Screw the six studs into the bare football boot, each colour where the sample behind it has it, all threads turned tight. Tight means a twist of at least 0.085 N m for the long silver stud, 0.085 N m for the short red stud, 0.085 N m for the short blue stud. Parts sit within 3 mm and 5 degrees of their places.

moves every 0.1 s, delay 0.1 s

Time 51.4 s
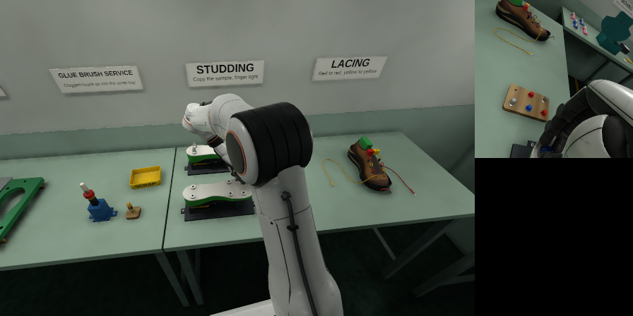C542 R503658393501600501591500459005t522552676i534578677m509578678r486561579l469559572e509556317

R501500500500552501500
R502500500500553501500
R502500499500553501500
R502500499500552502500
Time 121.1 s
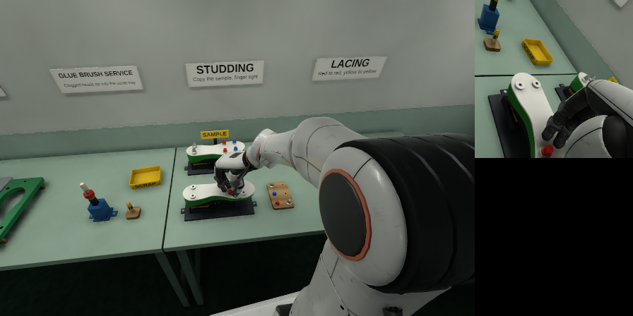C542 R492658379500600501421500562022t521545676i534588678m509588678r486557594l470555585e529537276

R501500500499461500500
R502501500499455500500t500502500i500497500m500497500
R502501500498452500500t500504500i500495500m500495500
R502501499498451500500t500504500i500495500m500495500
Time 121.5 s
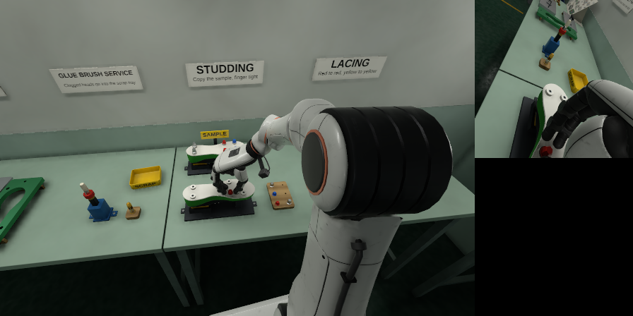C542 R492657379500600502400500501018t521546676i534586678m509586678r486557594l470555585e529541294

R501501499498461500500t500504500i500495500m500495500
R501501499498473499500t500504500i500495500m500495500
R502500499498486499500t500504500i500495500m500495500
Rt500499500i500494500m500495500
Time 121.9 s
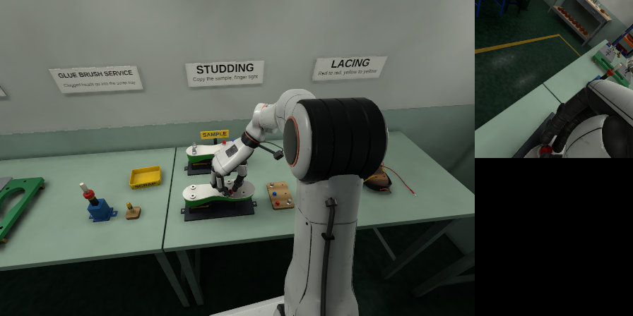C542 R492657379499600500409500460008t521551677i534580678m509579678r486557594l470555585e528546305

R501500499i500494500m500495500
Rt500501499i499498499m500499499
R501500499500502499500t500507498i499498498m500498498r500500499l501501499
R502500499500511499500t501511498i498497498m500497498r500500496l501501496
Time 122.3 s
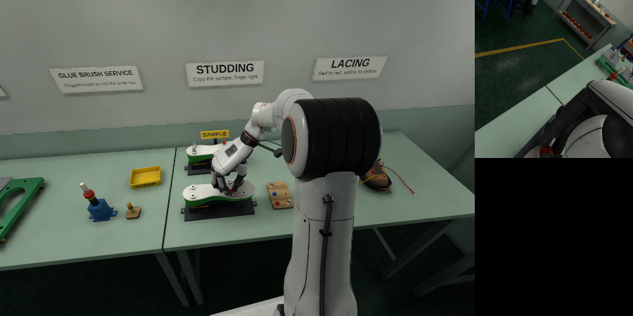C542 R492658379500600500408500460006t521550676i534577678m509578678r486557594l470555585e527546306

R501500499500522500500t501509498
R501499498501537500500r500500496l501501496
R500499498501548500500t501508498i499495498m500495497r500500496l501501496
R500499498501550500500t501509497i499494498r500500496
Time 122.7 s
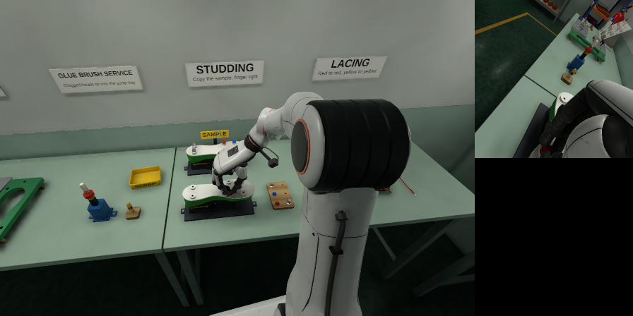C542 R492658379501600499401501510004t521552676i533577678m509578678r486557588l470557579e529541293

R501499498502548500500t502510497m500494497r500501496l500501497
R501499498502542500500r500501496l500501497
R500499498502533500500r499501496l500501497
R500499498502528500500r499501496l500501497
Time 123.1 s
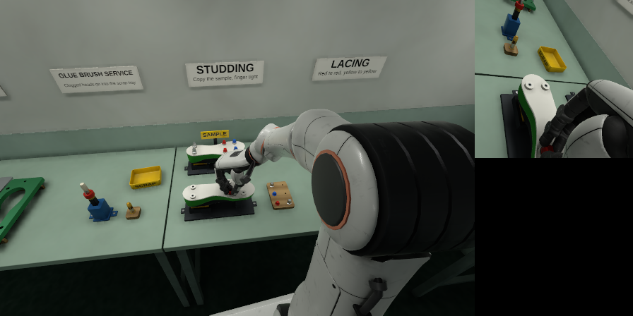C542 R492658379500600499425501567004t521553676i534577678m509578678r486558583l470558575e529537276

R500499498501524499500
R500499499501521499500r500502498l500501498
R500499499501518500500
R500499499501515500500
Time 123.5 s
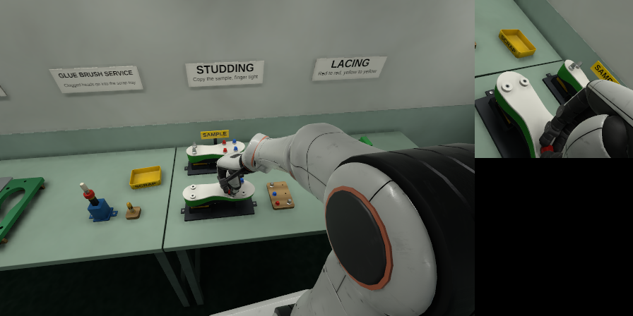C542 R492658379500600499451501587004t521553676i534577678m509578678r486560580l469559573e530537269

R500499499501514499500r499502499
R500499499501513499500
R500499500501511500500
R500499500500511500500
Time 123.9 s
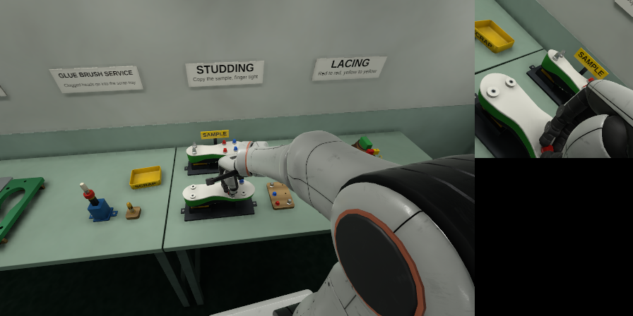C542 R492658379500600500469500595004t521553676i534577678m509578678r485561580l469560572e531537266

R500499499500511500500
R500499499500512500500
R500499500500513500500
R500499500500514500500
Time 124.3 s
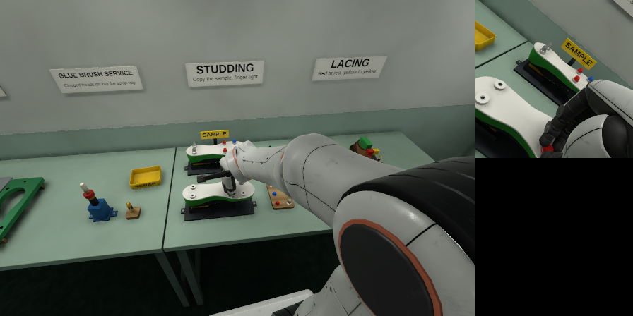C542 R492658378500600500486500599004t521553676i534577678m509578678r485561580l469560572e531537265

R500499500500515500500
R500500500500520499500
R500499500500525499500t504509497m499493496
R500499501500528500500
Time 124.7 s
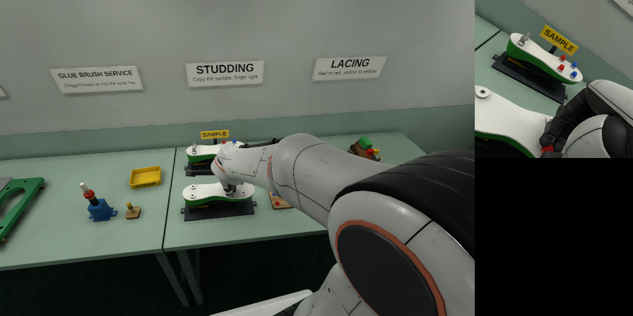C542 R493658378500600500516500599004t521553676i534577678m509578678r485561580l469560572e530537268

R500499501500534500500
R500499501499543499500
R500499500499549499500
R500500500499552499500
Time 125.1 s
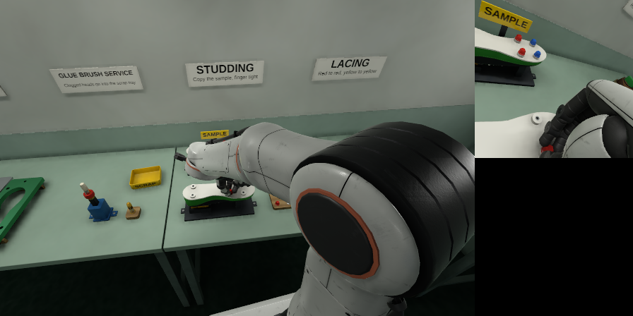C542 R493658379499600501570500572004t522553676i534577678m509578678r485561580l469560572e522538279

R501500500499554499500
R501500500499554499500
R501500499498554500500
R501500499498555501500
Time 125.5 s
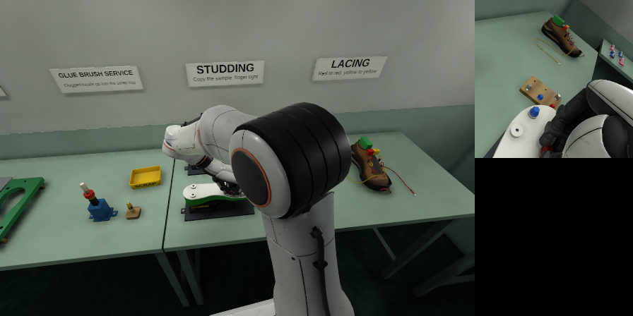C542 R493658379500600501600500499004t522552676i534577678m509577678r485561580l469560572e510545298

R501500499498554501500
R501500499499555501500
R502500499499555501500
R502500498499554501500
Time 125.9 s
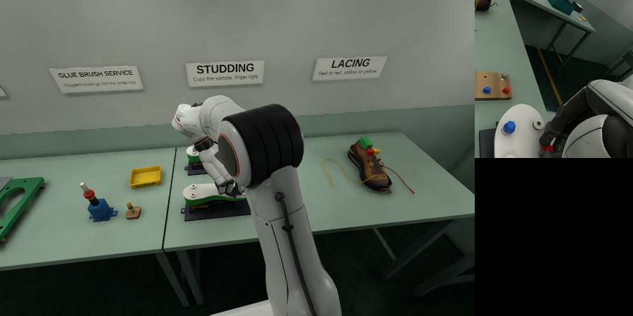C542 R493658379501600501568500426004t522552676i534577678m509577678r485561580l469560572e507554314

R502500499499554502500
R502499499499553502500
R502499499500548502500t501506499i499497499m500497498
R501499499500535502500t500501500i500499500m500499500
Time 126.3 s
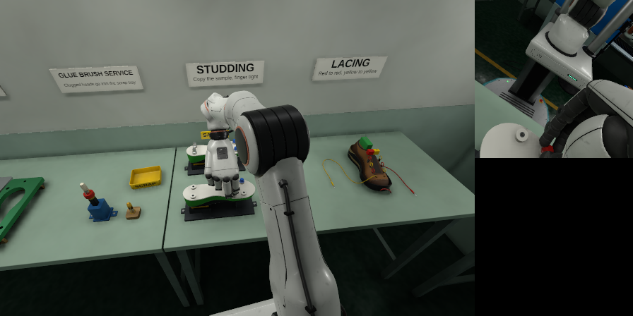C542 R493658379502600500496500400004t521552676i534577678m509577678r485561580l469560572e514557320

R501499499500522503500t500499500i500501500m500501500
R501499499500511503500t501498500i500502500m500501500
Rt501498500i500502500m500502500
R500499499t501497500i500503500m500503500
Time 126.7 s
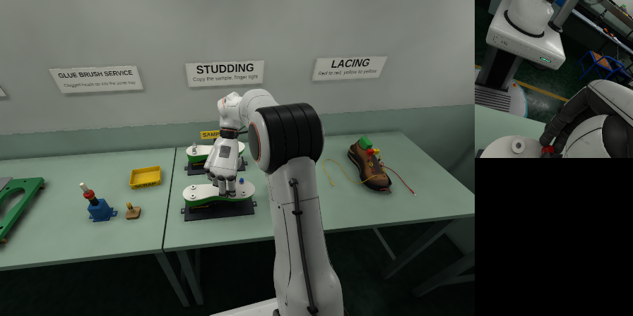C542 R493658379501600500476500403008t521550676i534579678m509579678r485561580l469560572e517556319

Rt501494500i500510500m500510500r500498503l501498503
Ri500511500r500498504l501497504
Rt500497500i500507500m500506500r500497509l501497508
R501499499500496500500t499500500i500501500m500501500r501500506l500499505
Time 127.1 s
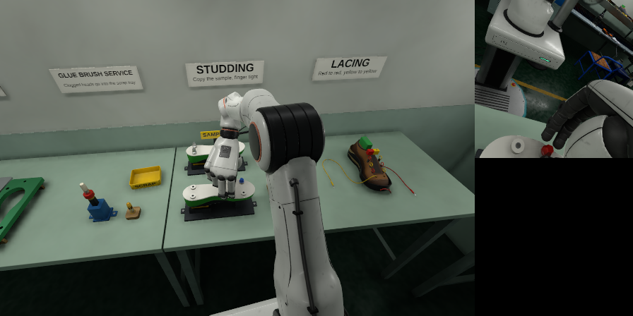C542 R492658379500600500476500403023t522544676i534589678m509588678r486559585l469556577e518556319

R501499499500486500500r501499504l500499504
R500499499500473500500r500500503l501500502
R499500499500459500500l501500502
R499500499500449499500r499500503l501500503
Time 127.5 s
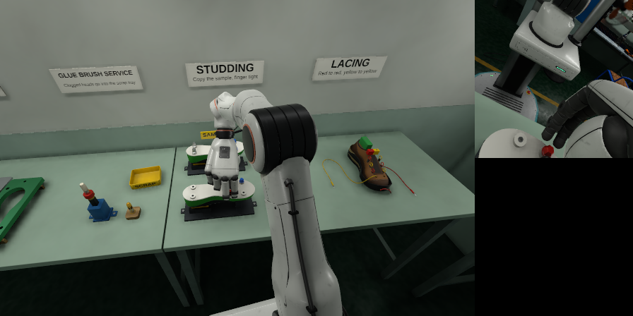C542 R493658379499600500515500401022t521545676i534588678m509588678r486558590l470556582e513557319

R499499499500446499500r500500503
R499498499500445499500r500499502l500500502
R500499499500445499500r500499502
R500499499501445499500
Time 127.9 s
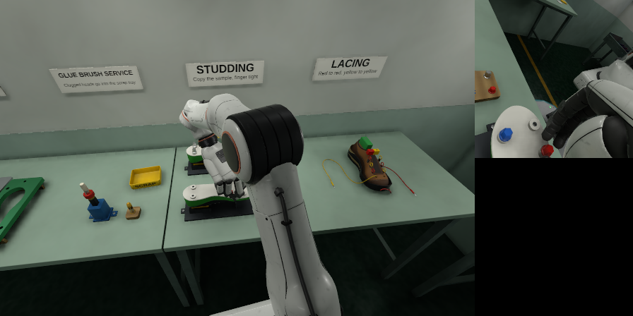C542 R493658379499600499583501444022t521545676i534588678m509588678r486558593l469556584e507552310

R500498499501446499500
R500498498501446499500
R500499498501445499500
R501499498501446499500
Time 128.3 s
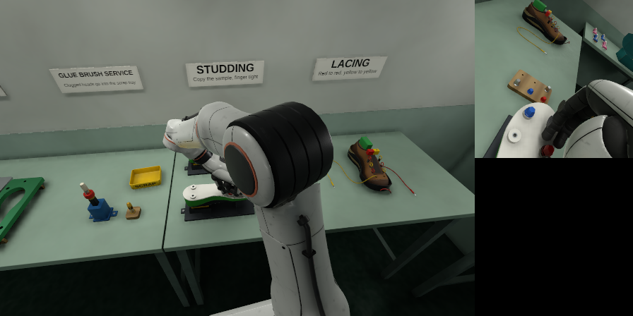C542 R493658379500600499597500522022t521545676i534588678m509588678r486557594l469556584e512543293

R501498498501447500500
R501498498501449501500
R501498498501451501500
R501499498501453500500
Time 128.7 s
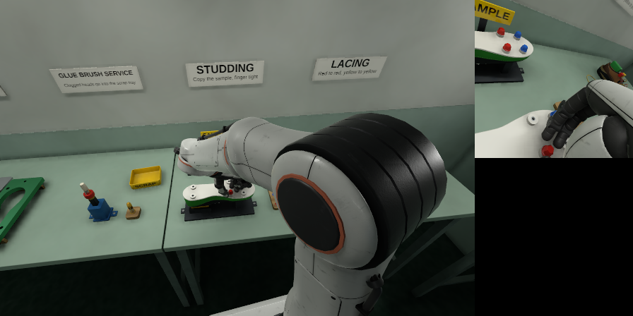C542 R493658379500600499553501585022t521545676i534588678m509588678r486557594l469556584e525537275

R500499498501461500500
R500499498501470501500
R501498499501475502500
R501499499501478501500
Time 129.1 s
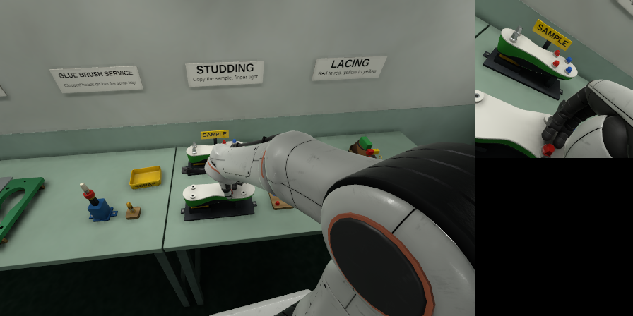C542 R492658378501600499506501600022t521545676i534588678m509588678r486557594l469556584e530537267

R501498500501482501500
R501499500500485501500
R501499501500487501500
R501499500500489501500
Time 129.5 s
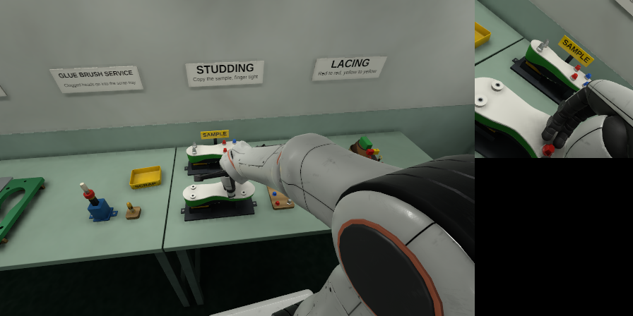C542 R492658378501600499481501598022t521545676i534588678m509588678r486557594l469556584e531537266

R501499500500489500500
R501499500501489500500
R501499500500489501500
R501500499500488501500
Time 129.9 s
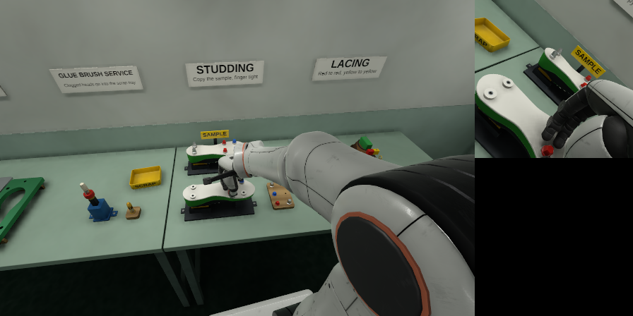C542 R493658379500600500465501594022t521545676i534588678m509588678r486557594l469556584e530537266

R501500500500487500500
R501500499500486500500
R500499500500483500500
R500498500500481500500
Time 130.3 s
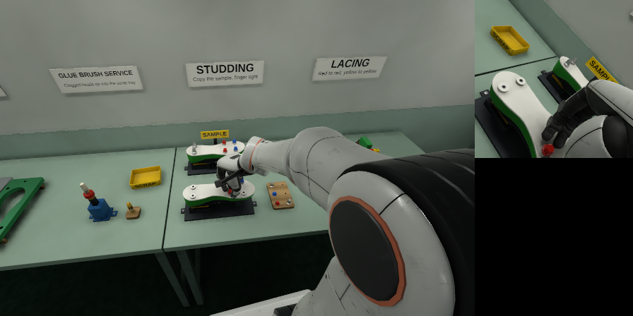C542 R492658379501600500445500584022t521545676i534588678m509588678r486557594l469556584e530537269

R500499500500478501500
R501500500500473501500
R502500500499470500500
R501500500499465500500
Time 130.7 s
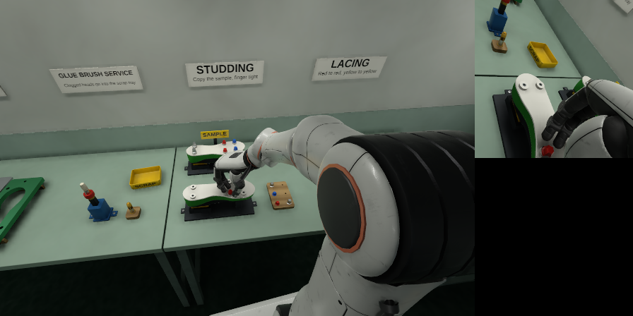C542 R492658379501600501418500557022t521545676i534588678m509588678r486557594l469556584e529538278

R501500500499457500500
R502501500499451500500t500503500i500496500m500496500
R502501500498449500500i500495500m500495500
R502501500498453500500t500503500i500495500m500495500
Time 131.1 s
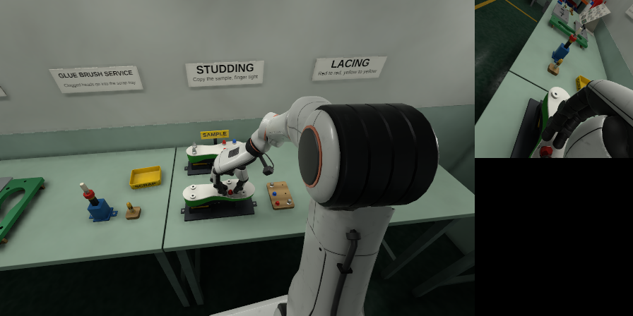C542 R492657379500600502400500490016t521547676i534585678m509585678r486557594l469556584e529542297

R502501500498464499500t500503500i500495500m500495500
R501501499498477499500i500495500m500495500
R501500498498490499500t500503501i500495500m500495500
Rt500503501i500494500m500495500
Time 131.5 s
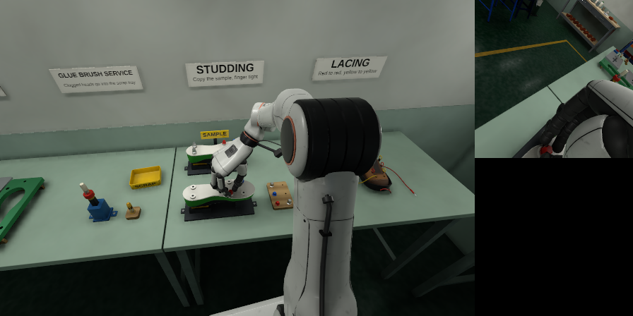C542 R492658379500600501411500454008t521550676i534579678m509579678r486557594l469556584e527547307

Rt500499500i500494500m500495500
Rt500503499i499499499m500499499
Rt501507497i498498498m500497497r500500497l501500498
R502500499500504500500t501512497i498497498m500496497r500500496l501501496
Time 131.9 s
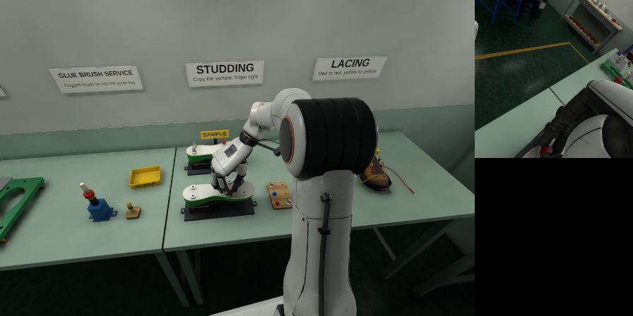C542 R492658379500600500411500454005t521551676i534577678m509578678r486557593l469556584e527547307

R501500499500514500500i499495498m500495497r500500496
R501499499500527500500m500494497r500500496l501501496
R501499498501541500500t501510497r500500496l501501497
R501499498501549500500m499493497r500501496l501501497
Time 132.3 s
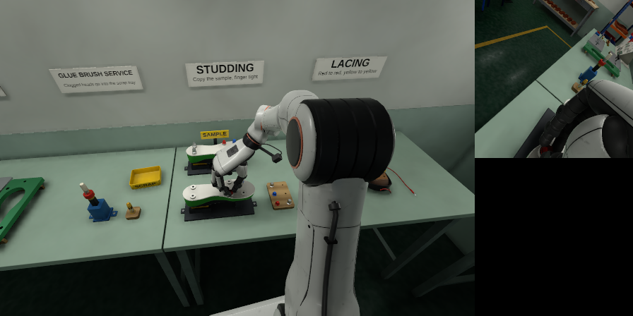C542 R492658379500600499400500491004t521552676i534577678m509579678r486557588l470557579e529543298

R501499498501551500500r500501496l500501497
R500499498501548500500
R500499498502540500500t502509497r500501496l500501497
R500499498502533500500
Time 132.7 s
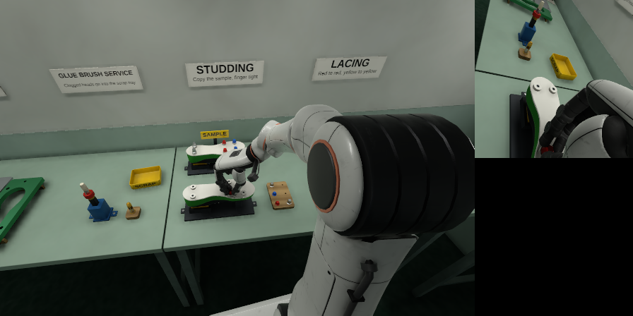C542 R492658379500600499418501557003t520553676i534577678m508578678r486558584l469558575e529538279

R500499498501528499500r500501497l500501497
R500499499501525499500r499501497
R500499499501521499500
R500499499501519500500r499502499
